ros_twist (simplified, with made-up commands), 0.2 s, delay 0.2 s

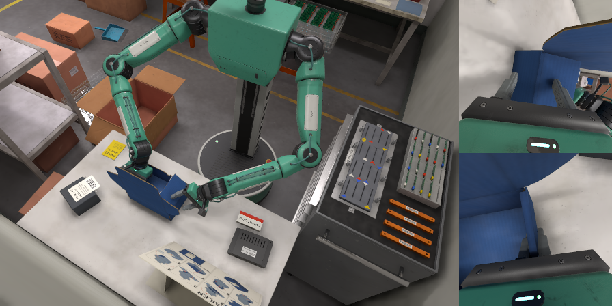R 667 -263 25, 39 -3 -92, -7 -100 1, 9. L 682 -28 92, 33 -70 -63, -4 -68 74, 69. Base. Camera 1104 327 1249, -53 -19 -82, -41 91 5

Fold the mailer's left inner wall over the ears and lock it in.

right_twist: {linear: {x: 0.000, y: 0.000, z: 0.000}, angular: {x: 0.00, y: 0.00, z: 0.00}}
right_gripper: {position: 0.007}
left_twist: {linear: {x: -0.001, y: -0.020, z: -0.017}, angular: {x: 0.62, y: -0.03, z: 0.01}}
left_gripper: {position: 0.060}
cmd_vel: {linear: {x: 0.000, y: 0.000}, angular: {z: 0.00}}
